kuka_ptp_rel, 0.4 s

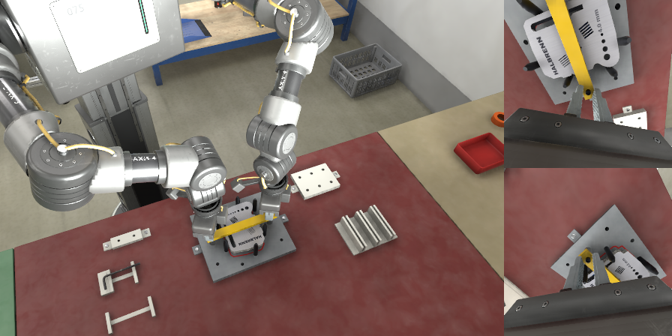R joints 82 2 -106 79 -73 -4 125, 511 -30 69, 0 0 -100, -68 74 0, 18. L joints 94 7 -131 81 -51 10 -151, 558 127 68, 0 1 -100, -68 73 0, 19. Torso joints 859. Camera 914 -244 911, -47 40 -79, 63 78 2

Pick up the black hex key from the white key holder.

R: PTP_REL {A1 0.13, A2 0.02, A3 0.11, A4 0.32, A5 -0.14, A6 -0.01, A7 0.28}
L: PTP_REL {A1 0.17, A2 0.08, A3 0.07, A4 0.18, A5 -0.09, A6 0.01, A7 0.05}
